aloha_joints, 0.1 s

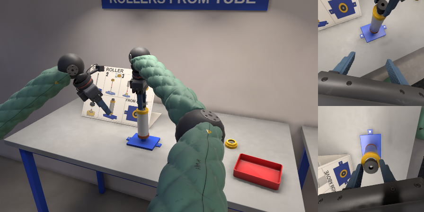R joints 83 -10 -69 46 -111 100 126, 933 266 197, 0 0 -100, -96 -28 0, 41. L joints 45 50 -25 113 -115 96 11, 785 352 226, 41 -23 -88, -48 -88 0, 78. Torso joints 716. Base. Camera 128 -257 633, 80 43 -42, 48 -88 -1
[0.778, 0.873, -0.437, 1.978, -2.002, 1.672, 0.184, 0.71, 1.451, -0.179, -1.206, 0.800, -1.937, 1.748, 2.206, 0.37, 0.716, 0.000, 0.000, 0.000]

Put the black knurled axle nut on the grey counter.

[0.778, 0.873, -0.437, 1.978, -2.002, 1.672, 0.184, 0.71, 1.454, -0.180, -1.211, 0.798, -1.933, 1.747, 2.153, 0.25, 0.716, 0.000, 0.000, 0.000]
